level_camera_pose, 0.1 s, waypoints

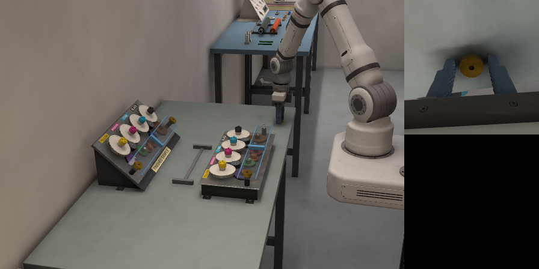R 282 807 1941, 0 100 0, 33 0 94, 42. Base. Camera 823, -1 41 91, 100 3 0
R570702735500600500533500594042 B500500500

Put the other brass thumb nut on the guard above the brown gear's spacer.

R570702735500600500533500594002
